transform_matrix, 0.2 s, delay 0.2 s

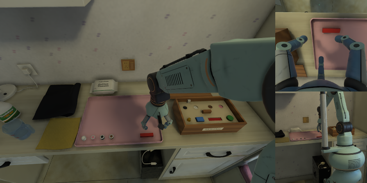R 368 110 88, -1 -1 -100, 49 87 -1, 84, tips 0 -50 147, 43 25 147, -43 25 146. Base. Head -3 46. Camera 57 206 617, 70 -3 -72, -5 -100 0
matrix: -0.872 0.490 -0.008 0.368 0.490 0.872 -0.013 0.110 0.000 -0.015 -1.000 0.088; gripper: 0.084; thumb: 0.000 -0.050 0.147; index: 0.043 0.025 0.147; middle: -0.043 0.025 0.146
base: 0.000 0.000 0.000
head: -0.049 0.798

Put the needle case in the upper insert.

matrix: -0.867 0.498 -0.007 0.362 0.498 0.867 -0.004 0.146 0.004 -0.006 -1.000 0.042; index: 0.044 0.025 0.147
